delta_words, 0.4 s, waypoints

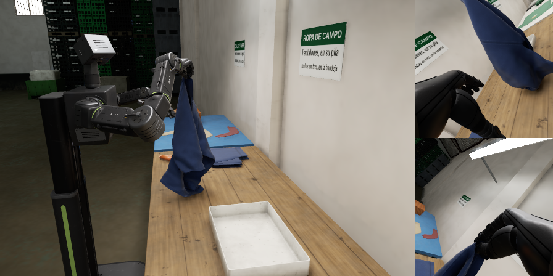R -97 88 1332, 25 71 66, 25 -70 66, 0, tips 11 33 105, 19 42 105, 4 43 106, -11 38 103, -23 40 92. L -243 348 1619, 27 94 -21, -76 34 55, 81, tips 13 10 103, 18 -89 104, 3 -90 105, -11 -90 102, -24 -88 86. Base. Camera 1470, 0 28 96, 100 1 0

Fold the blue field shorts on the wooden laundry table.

R right 0t505534481i496480489m500490494r500500500l500500500 L right 0
